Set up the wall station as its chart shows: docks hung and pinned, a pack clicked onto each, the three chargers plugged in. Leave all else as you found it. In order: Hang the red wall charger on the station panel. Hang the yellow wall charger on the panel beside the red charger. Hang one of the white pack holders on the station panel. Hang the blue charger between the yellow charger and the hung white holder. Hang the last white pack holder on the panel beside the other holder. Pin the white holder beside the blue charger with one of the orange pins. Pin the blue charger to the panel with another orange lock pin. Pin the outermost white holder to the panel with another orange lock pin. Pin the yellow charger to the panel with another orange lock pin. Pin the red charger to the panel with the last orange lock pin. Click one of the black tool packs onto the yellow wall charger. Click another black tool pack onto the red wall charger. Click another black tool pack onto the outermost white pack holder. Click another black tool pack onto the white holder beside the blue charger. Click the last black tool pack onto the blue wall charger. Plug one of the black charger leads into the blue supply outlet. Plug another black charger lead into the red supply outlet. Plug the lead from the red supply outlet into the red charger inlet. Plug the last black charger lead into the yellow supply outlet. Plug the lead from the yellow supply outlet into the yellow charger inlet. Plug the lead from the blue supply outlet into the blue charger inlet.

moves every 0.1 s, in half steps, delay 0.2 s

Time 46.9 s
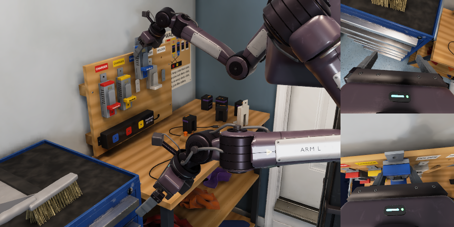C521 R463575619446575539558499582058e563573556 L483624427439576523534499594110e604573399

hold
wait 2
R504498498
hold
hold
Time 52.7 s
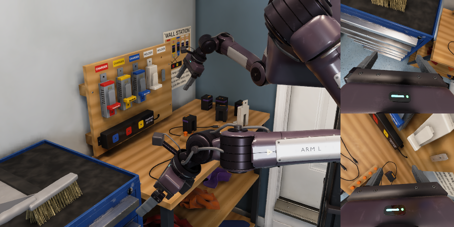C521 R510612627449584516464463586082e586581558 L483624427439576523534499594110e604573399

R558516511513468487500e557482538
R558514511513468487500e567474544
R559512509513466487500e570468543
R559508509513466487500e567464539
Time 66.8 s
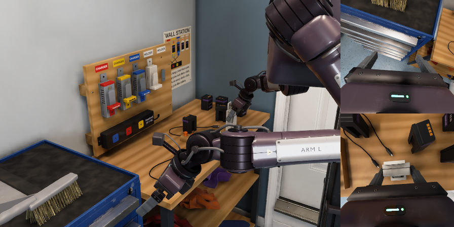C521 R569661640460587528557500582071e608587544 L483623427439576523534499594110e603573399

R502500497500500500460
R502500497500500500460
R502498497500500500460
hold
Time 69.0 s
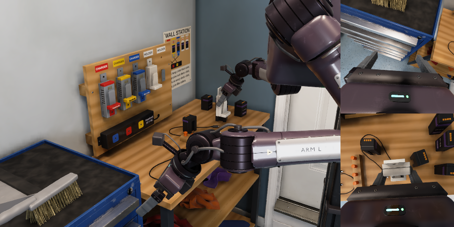C521 R555641644459587528557500582058e601587546 L483624427439576523534499594110e603573399

R425428516
R425428517
R425430517502500501500
R424430518
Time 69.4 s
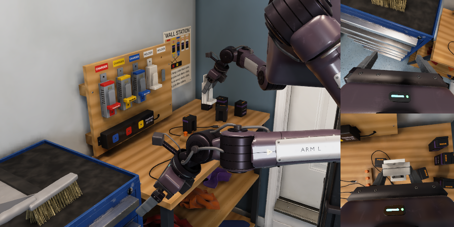C521 R537626648459587528557500582058e591585552 L483623427439576523534499594110e603573399

R424428518
R425428517
R425428517
R425428517
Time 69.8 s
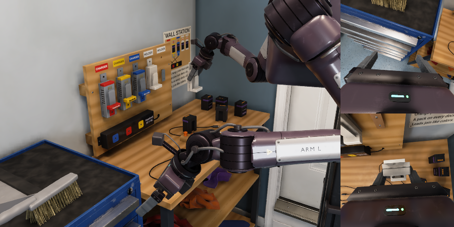C521 R520611653459586529557500582058e581579560 L483624427439576523534499594110e603573399

R426428515
R432434513
R440442511
R453450509
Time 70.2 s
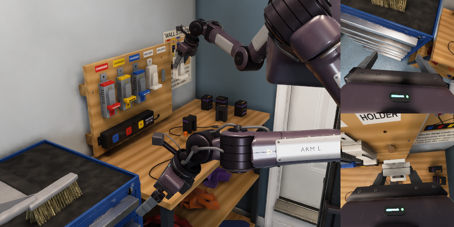C521 R503596657459587529557500582058e572570568 L483623427439576523534499594110e604573399

R465460508
R476474505
R486484501
R495490497
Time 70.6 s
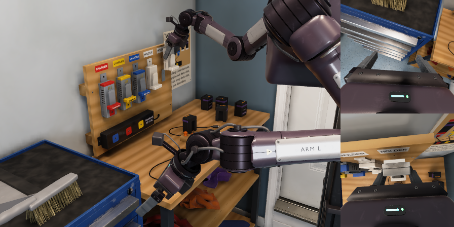C521 R493587659459586529557500582058e566562574 L483624427439576523534499594110e604573399

R500494496
hold
hold
hold
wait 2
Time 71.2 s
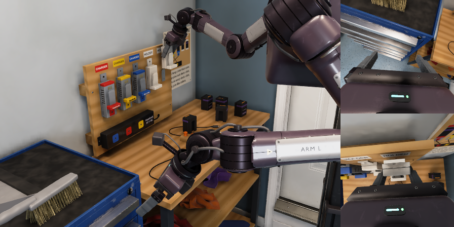C521 R492585660459586529557500582058e565560575 L483624427439576523534499594110e604573399

hold
R497498498
R491498504
R483500509
R480504511
R486508508
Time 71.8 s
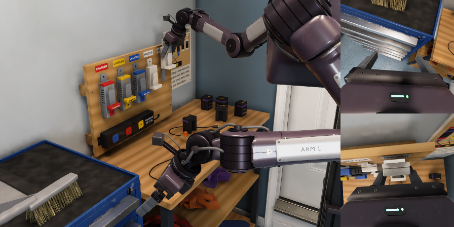C521 R490586661459586529557500582058e565559576 L483623427439576523534499594110e604573399

R494512503
R498522499
R501530498
R500542496
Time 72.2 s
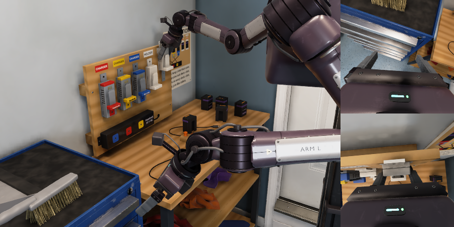C521 R487589663459586529557500582058e564555578 L483624427439576523534499594110e604573399

R500550496
R501548498
R502544497
R502532497
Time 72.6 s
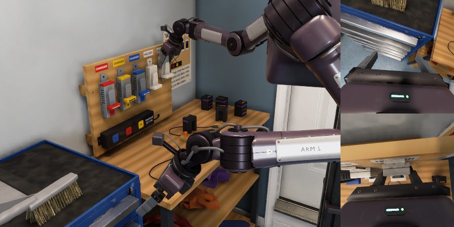C521 R487599663459586529557500582058e566557578 L483623427439576523534499594110e604573399

R502518497
R502504497
hold
hold
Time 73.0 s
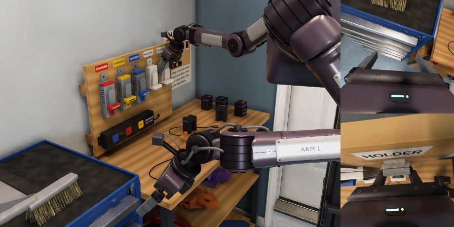C521 R487605663458586529557500582058e566558578 L483623427439576523534499594110e604573399

R502502497500500500518
hold
hold
hold
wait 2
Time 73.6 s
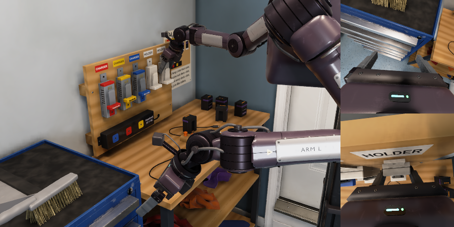C521 R487605663458586529557500582068e567558578 L483624427439576523534499594110e604573399

hold
hold
hold
R507484492
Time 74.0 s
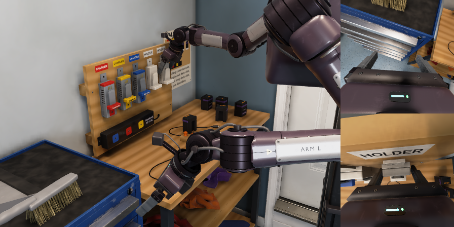C521 R487606663458586529557500582076e567558578 L483623427439576523534499594110e604573399

R514470488
R525456477498500499500
R532452465498500496460
R535484444493500489460
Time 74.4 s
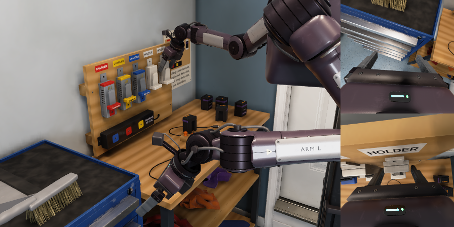C521 R489602661458586529557500582076e567560577 L483624427439576523534499594110e604573399

R536528424487500483460
R530564420486500480500
R526582427488500481500
R526588432487500483469
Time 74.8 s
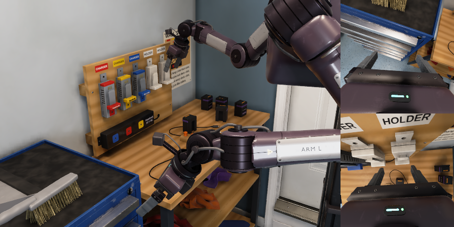C521 R497602649466591523557500582070e568567570 L484623427439576523534499594110e604573399

R529588436489500484500
R527590435489500484500
R528590433489500484500
R527590435489500484500
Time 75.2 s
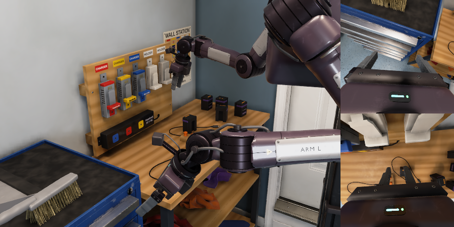C521 R502622634479597515557500582036e573575562 L483624427439576523534499594110e604573399

R526586436489500484500
R524580440490500485500
R521574445492500486500
R519560456493500489500
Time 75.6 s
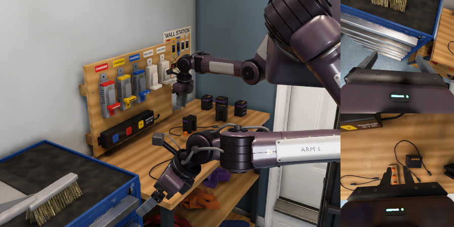C521 R508642620491599506557500582032e577579557 L483624427439576523534499594110e604573399

R516544465493500491500
R511528477496498495500
R506516485498500496500
R504508493
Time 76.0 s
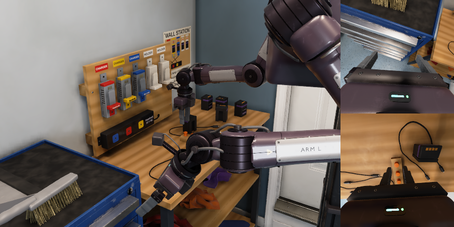C521 R511654612499600501557500582032e578580555 L483624427439576523534499594110e604573399

R502500497500500500500
hold
hold
hold
hold
